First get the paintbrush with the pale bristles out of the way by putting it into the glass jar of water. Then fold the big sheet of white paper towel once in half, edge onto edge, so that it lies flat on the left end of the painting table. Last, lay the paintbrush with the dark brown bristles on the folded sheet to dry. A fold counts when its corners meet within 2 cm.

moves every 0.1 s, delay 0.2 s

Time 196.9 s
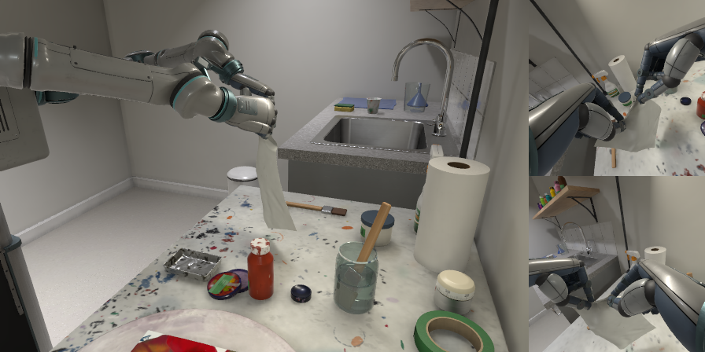C522 R494545442510563577599490496000t516541623i517554621m507533571r492529565l483531556e391503363 L493548456507597478402511515000t515459623i519448620m507467571r492471564l483469557e402518531

hold
hold
hold
hold
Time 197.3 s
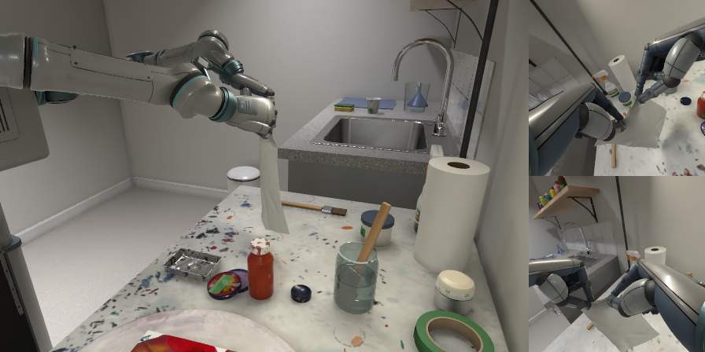C522 R494545442510563577599490496000t516541623i517554621m507533571r492529565l483531556e391503363 L493548456507597478402511515000t515459623i519449620m507467571r492471564l483469557e402518531

hold
hold
hold
hold
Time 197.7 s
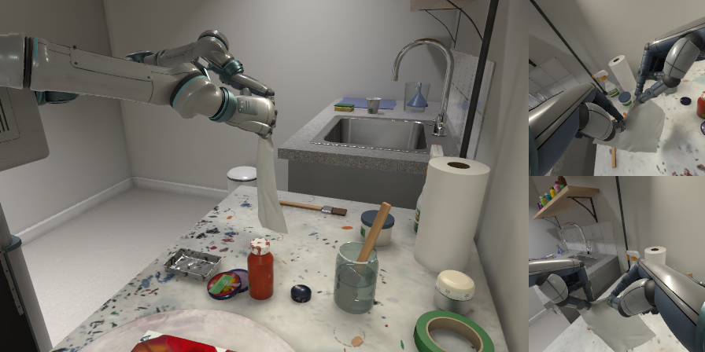C522 R494545442510563577599490496000t516541623i517554621m507533571r492529565l483531556e391503363 L493549456507597478402511515000t515459623i519449620m507467571r492471564l483469557e402518531

hold
hold
hold
hold
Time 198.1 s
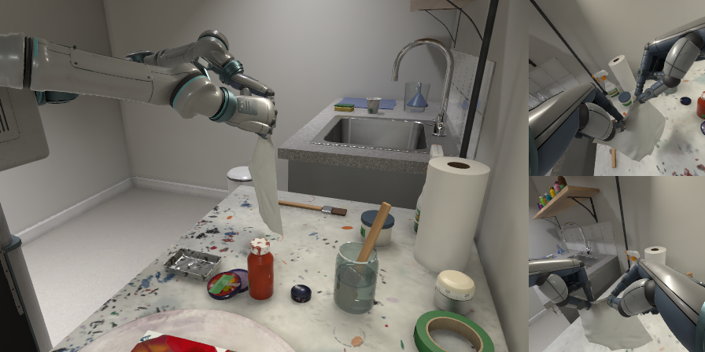C522 R494545442510563577599490496000t516541623i517554621m507533571r492529565l483531556e391503363 L493549456507597478402511515000t515459623i519449620m507467571r492471564l483469557e402518531

hold
hold
hold
hold
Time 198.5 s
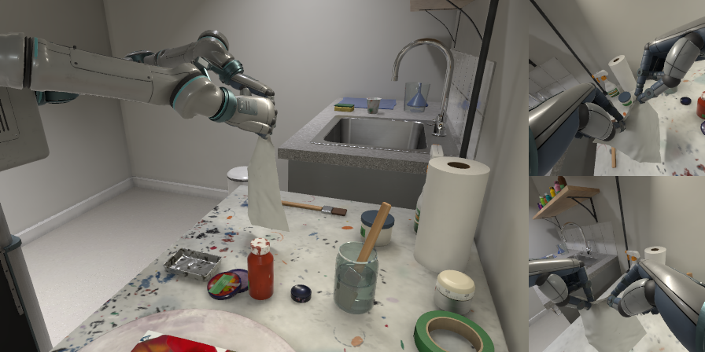C522 R494545442510563577599490496000t516541623i517554621m507533571r492529565l483531556e391503363 L493549456507597478402511515000t515459623i519449620m507467571r492471564l483469557e402518531

hold
hold
hold
hold
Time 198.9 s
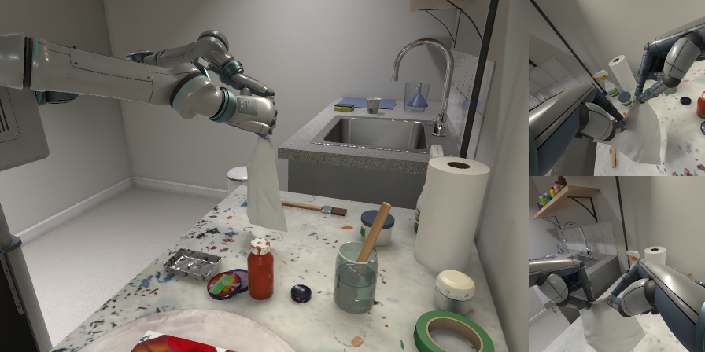C522 R494545442510563577599490496000t516541623i517554621m507533571r492529565l483531556e391503363 L493549456507597478402511515000t515459623i519449620m507467571r492471564l483469557e402518531

hold
hold
hold
hold
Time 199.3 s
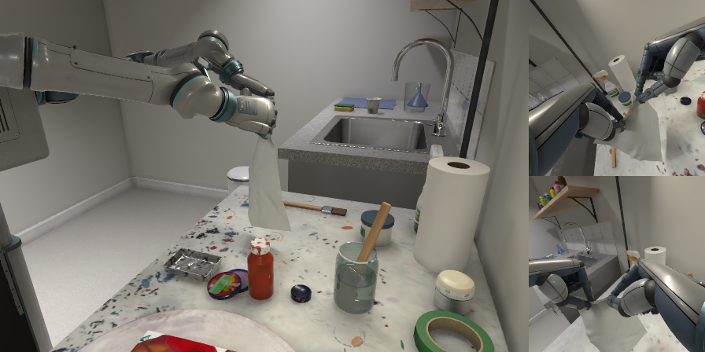C522 R494545442510563577599490496000t516541623i517554621m507533571r492529565l483531556e391503363 L493549456507597478402511515000t515459623i519449620m507467571r492471564l483469557e402518531

hold
hold
hold
hold
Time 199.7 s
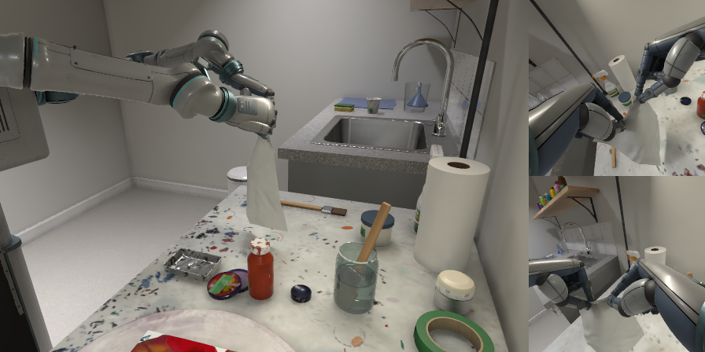C522 R494545442510563577599490496000t516541623i517554621m507533571r492529565l483531556e391503363 L493549456507597478402511515000t515459623i519449620m507467571r492471564l483469557e402518531

hold
hold
hold
hold
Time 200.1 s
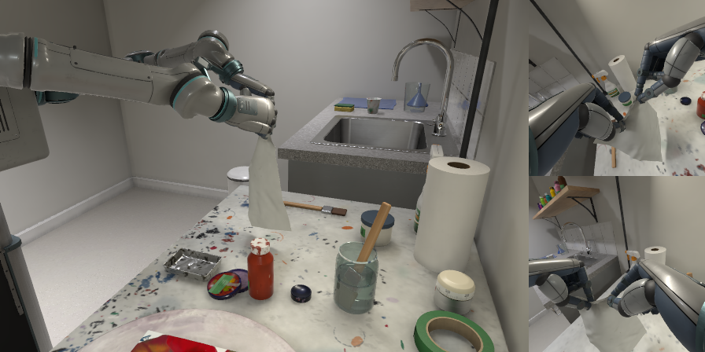C522 R494545442510563577599490496000t516541623i517554621m507533571r492529565l483531556e391503363 L493549456507597478402511515000t515459623i519449620m507467571r492471564l483469557e402518531

hold
hold
hold
hold
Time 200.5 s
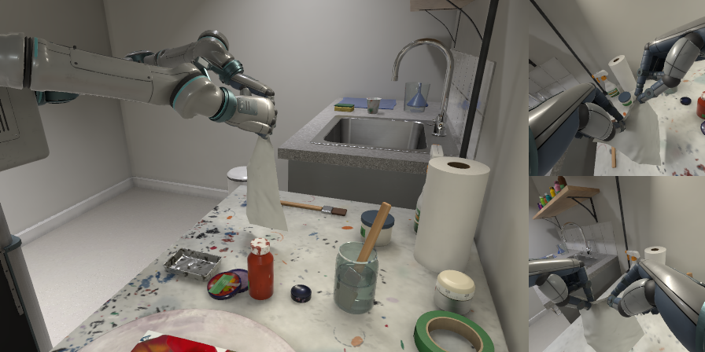C522 R494545442510563577599490496000t516541623i517554621m507533571r492529565l483531556e391503363 L493549456507597478402511515000t515459623i519449620m507467571r492471564l483469557e402518531

hold
hold
hold
hold
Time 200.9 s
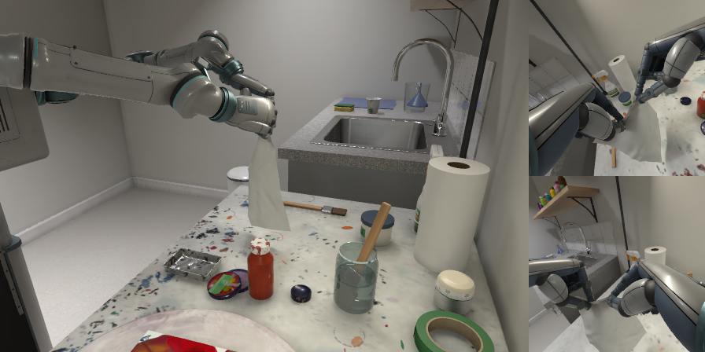C522 R494545442510563577599490496000t516541623i517554621m507533571r492529565l483531556e391503363 L493549456507597478402511515000t515459623i519449620m507467571r492471564l483469557e402518531

hold
hold
hold
hold
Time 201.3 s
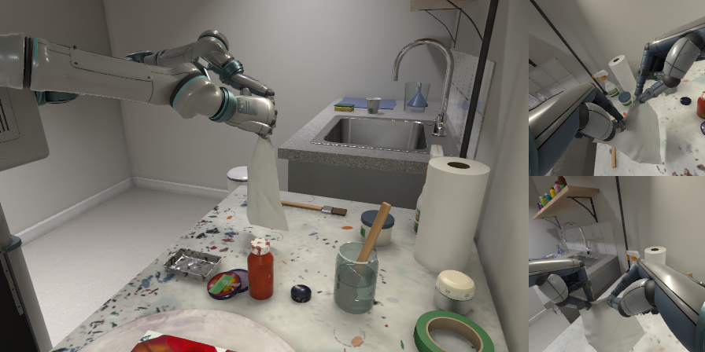C522 R494545442510563577599490496000t516541623i517554621m507533571r492529565l483531556e391503363 L493549456507597478402511515000t515459623i519449620m507467571r492471564l483469557e402518531

hold
hold
hold
hold
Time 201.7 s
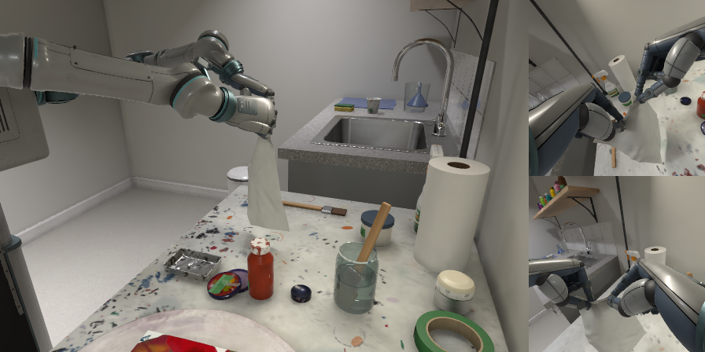C522 R494545442510563577599490496000t516541623i517554621m507533571r492529565l483531556e391503363 L493549456507597478402511515000t515459623i519449620m507467571r492471564l483469557e402518531

hold
hold
hold
hold
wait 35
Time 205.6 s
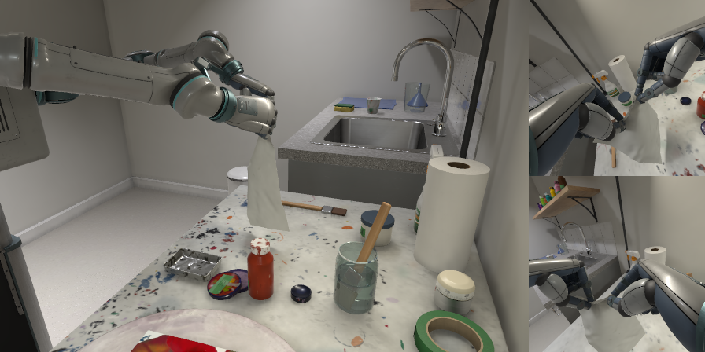C522 R494545442510563577599490496000t516541623i517554621m507533571r492529565l483531556e391503363 L493549456507597478402511515000t515459623i519449620m507467571r492471564l483469557e402518531

hold
hold
hold
hold
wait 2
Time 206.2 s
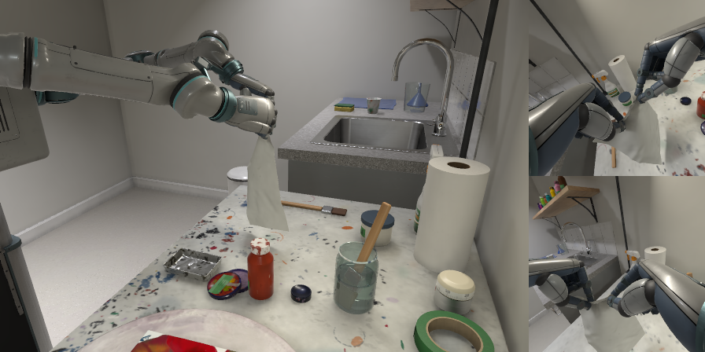C522 R494545442510563577599490496000t516541623i517554621m507533571r492529565l483531556e391503363 L493549456507597478402511515000t515459623i519449620m507467571r492471564l483469557e402518531

hold
hold
hold
hold
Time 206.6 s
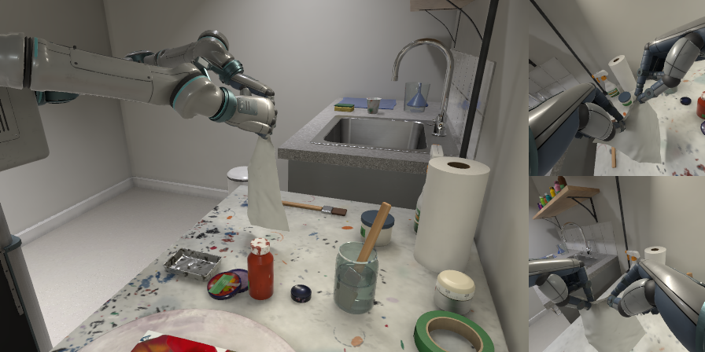C522 R494545442510563577599490496000t516541623i517554621m507533571r492529565l483531556e391503363 L493549456507597478402511515000t515459623i519449620m507467571r492471564l483469557e402518531

hold
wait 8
R499500500 L499501500
R497502500500501499500 L497502500
R493504500 L494505501
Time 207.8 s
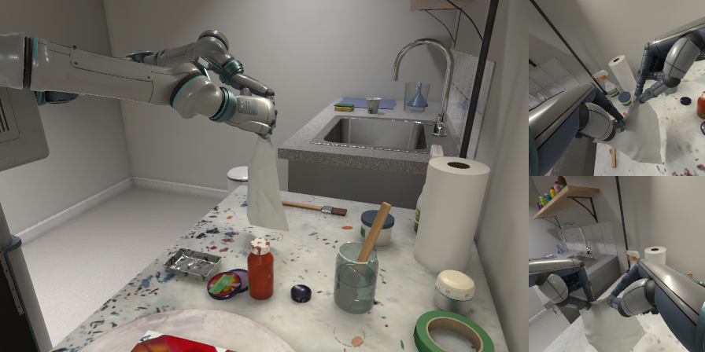C522 R494545442510563577599490496000t516541623i517554621m507533571r492529565l483531556e391503363 L493549456507597478402511515000t515459623i519449620m507467571r492471564l483469557e402518531

R490507500500501499500 L491507501500501500500
R488510500501501498500 L488509500500502500500
R485513501501501498500 L486512501
R482516502501502498500 L484515500500502500500
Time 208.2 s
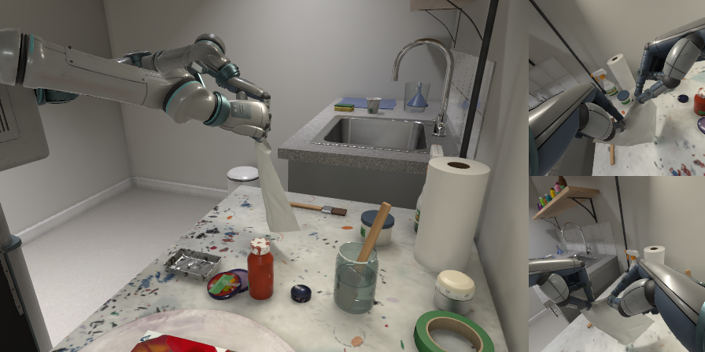C522 R490547442512563577599488494000t516541623i517554621m507533571r492529565l483531556e390500362 L490551456507597478402511516000t514459623i519449620m507467571r492471564l483469557e400518532

R480519501501502497500 L482517501500502501500
R479521501501502497500 L480519501500502500500
R478523501501502497500 L479521501500503500500
R476525502501502497500 L478523501500503500500
